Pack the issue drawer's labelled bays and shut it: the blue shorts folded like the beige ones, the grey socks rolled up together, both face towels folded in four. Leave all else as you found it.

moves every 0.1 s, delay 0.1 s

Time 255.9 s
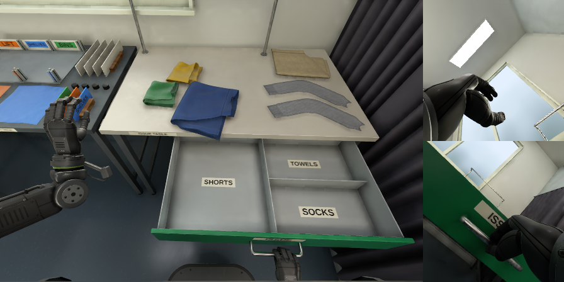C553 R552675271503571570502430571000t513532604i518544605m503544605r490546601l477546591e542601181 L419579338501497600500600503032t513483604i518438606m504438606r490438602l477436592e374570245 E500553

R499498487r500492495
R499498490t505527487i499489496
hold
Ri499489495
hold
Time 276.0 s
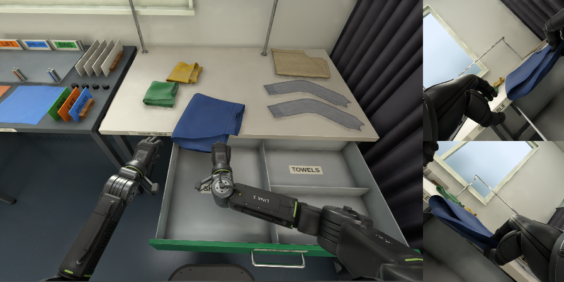C553 R504644352497569572498428569001t513525604i518538604m504540607r490538603l477540592e572610273 L453639347516577562482564426032t513483604i518438606m504438606r490438602l477436592e421619231 E500553

Ri497485492
R500499498t503528487i497484491m500489493
hold
Rt503529487
hold
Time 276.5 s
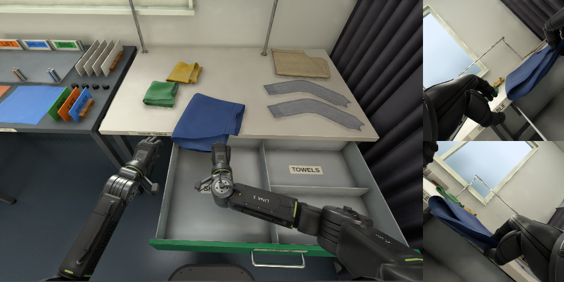C553 R504643352497569572498428569001t514526604i518539604m503540606r490538603l477540592e572610273 L453639347516577562482564426032t513483604i518438606m504438606r490438602l477436592e420619231 E500553

hold
L507503502503501499500t500504500i500497500m500496500r500496500l500497500
L513506506507501498500t500509500i500491500m500491500r500491500l500491500
L518508510509502498500t500514500i500487500m500487500r500488500l501489500
L519508512510502498500r500490500
L517508514510502498500t500506500
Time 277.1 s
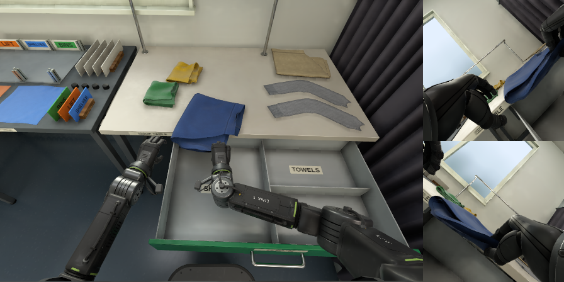C553 R504643352497569572497428569001t513526604i518539604m503540606r490538603l477540592e572610273 L456640349517573566482569430049t513491605i518430606m504430606r490430602l477427592e423620232 E500553

L516507515509501497500l500498499
L514506517508501498500
L514506519507501498500
L512505522506501498500
L510504525506500498500
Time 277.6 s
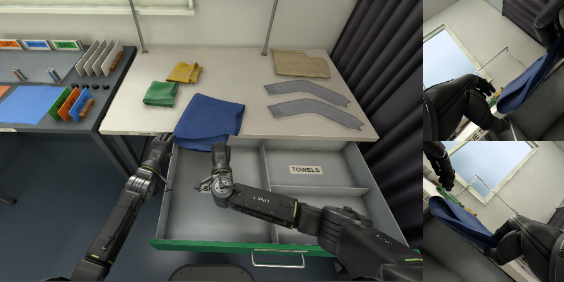C553 R504643352497569572497428569001t513526604i518539604m503540606r490538603l477540592e572610273 L463643356521563575483578439060t512497605i518425606m504425606r489424602l477423591e429621239 E500553

L508503528505500499500
L507503529504500499500
L505502528503500499500
L505501525502500499500
L504496521502500500500
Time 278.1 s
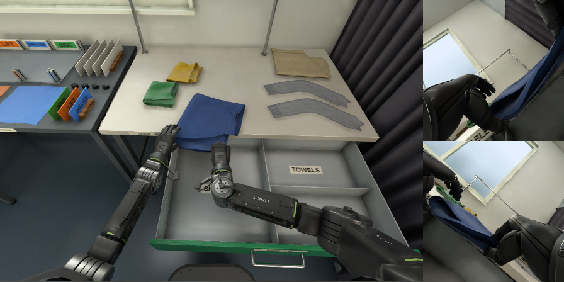C553 R504643352497569572498428569001t513526604i518539604m503540606r490538603l477540592e572610272 L466645368523557579484582445060t513497605i518425606m504425606r489424602l477423591e433620251 E500553

L504492516
L502492510
hold
hold
hold
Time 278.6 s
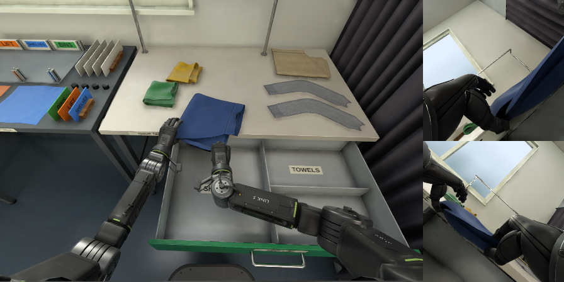C553 R504643351497569572498428569001t513526604i518539604m503540606r490538603l477540592e572610272 L468643374523556580485583446060t513497605i518425606m504425606r489424602l477423591e435619258 E500553

hold
L500499498t500495500i500504500m500505500r500505500l500508501
hold
L500500497t500495500i500504500m500505500r500505500l500507501
L500500497t500495500i500504500m500505500r500505500l500506500
L500501497t500495500i500504500m500505500r500505500l500505500
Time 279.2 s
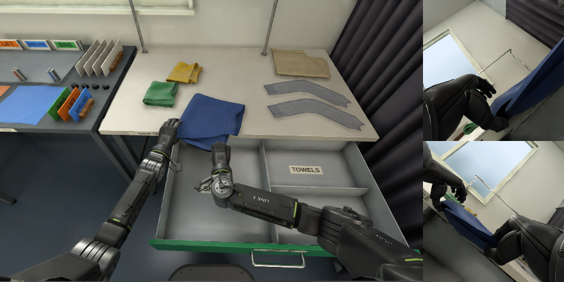C553 R504643351497569572498428569001t513526604i518539604m503540606r490538603l477540592e572610272 L467643374523556580484583446051t513493605i518429606m504430606r490430602l477431592e435619257 E500553

Lt500495500i500505500m500506500r500505500l500504500
L500501497t500495500i500505500m500506500r500505500l500505500
L500501497t500495500i500505500m500506500r500505500l500505500
L499501497t500495500i500506500m500506500r500505500l500505500
L499501497t500495500i500506500m500506500r500505500l500505500
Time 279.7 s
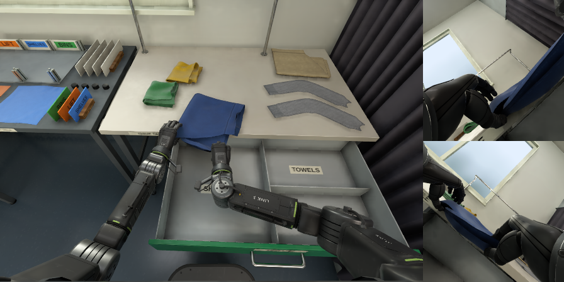C553 R504643351497569572498428569001t513526604i518539604m503540606r490538603l477540592e572610272 L467644373523556580484583446037t513487605i518437606m504439606r490438602l477440592e435619257 E500553

L500502497t499495500i500506500m500506500r500505500l500505500
L500502497t499495500i500506500m500506500r500505500l500505500
L500502497t500495500i500506500m500506500r500505500l500505500
L500502497t500494500i500506500m500507499r500505500l500505500
Lt500493500i500506500m500507499r500505500l500505500
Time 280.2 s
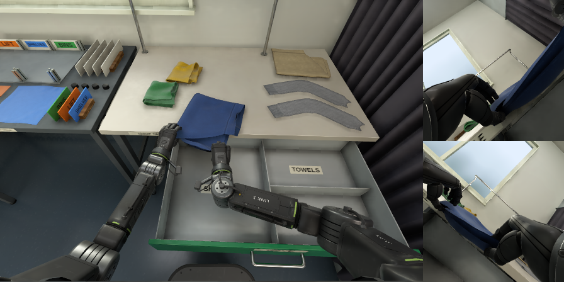C553 R504643351497569572498428569001t513526604i518539604m503540606r490538603l477540592e572610272 L467645372523556580484583446023t513482605i518446606m504447606r490446602l477447592e435619256 E500553

L500502498t500493500i500507500m500507499r500506500l500505500
L500502498t500492499i500507499m500507499r500506500l500505500
L500502497t500492499i500507499m500507499r500506500l500505500
L499502497t500492499i500507499m500508499r500506500l500505500
Lt500492499m500508498r500506500l500505500
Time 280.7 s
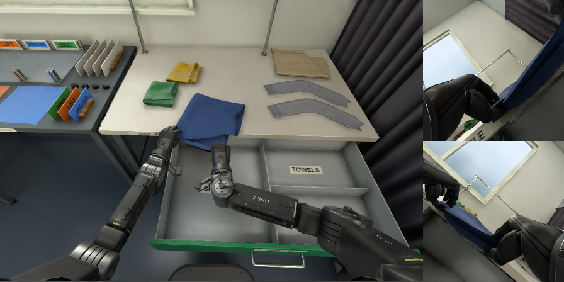C553 R504643352497569572498428569001t513526604i518539604m503540606r490538603l477540592e572610273 L467646371523556580484583446010t513476605i518454606m503452607r490454603l477455592e435620256 E500553

L499502498t500498499i500507498m500503498r500506500l500504500
L500503498t500491498i499505498m500507497
Lt501478493i498511496m501510495r500503499
L500501499t503467486i498516493m501513494
Lt504467483i498518491m501515493
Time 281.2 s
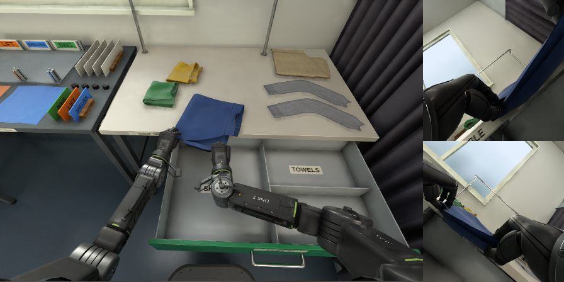C553 R503643352497569572498428569001t513526604i518539604m503540606r490538603l477540592e572610273 L467646371523556580484583447004t513472605i517457606m503453607r489461602l476460592e434620255 E500553

Lt504467483i499519490
Lm500515492
Lm497514493
hold
hold
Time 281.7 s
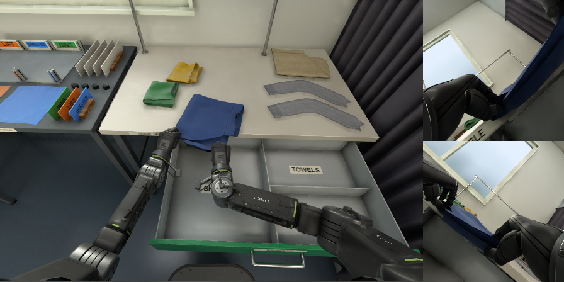C553 R503643352497569572498428569001t513526604i518539604m503540606r490538603l477540592e572610273 L467646371523555580484583447002t513470604i517457606m503455607r489462602l476460592e434620255 E500553

Li498520490
hold
R501500497504499500500 L500500497498499500500
R505501491510498500500 L502496490497498500500m502514493
R507502485513497501500 L504494482496498501500
R509502481510496501500 L506493477496498501500
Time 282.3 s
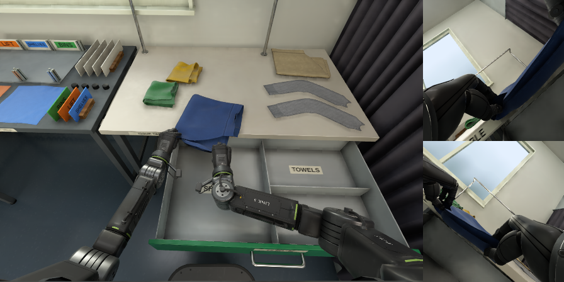C553 R504643350497565576497424565001t513526604i518539604m503540606r490538603l477540592e573611272 L467646369522557579485582445001t514470604i518457606m503457607r490462602l476460592e435620253 E500553

R508501479506496501500 L506495475496497501500t503468483
R509501479501496500500 L506497474497497501500
R508501478498496499500 L506499474497497501500
R508501478496496499500 L506500473497498501500
R508501478496496500500 L506500473496498501500
